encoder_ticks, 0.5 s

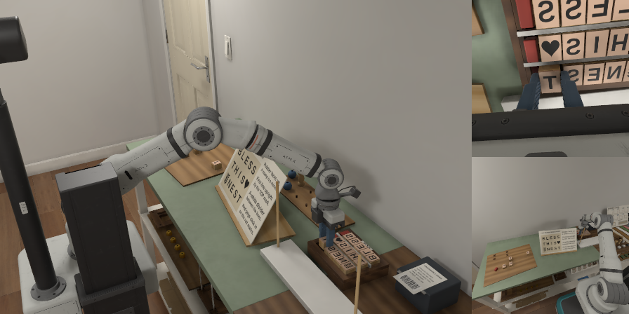R joints 114 56 66 -1 59 -21, -216 -628 68, -1 1 -100, -100 4 1, 27. Torso joints 546. Base. Camera -1207 73 978, 82 -35 -46, -42 -91 -5
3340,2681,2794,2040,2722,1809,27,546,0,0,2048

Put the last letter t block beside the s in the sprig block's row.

3332,2681,2804,2040,2712,1817,0,546,0,0,2048
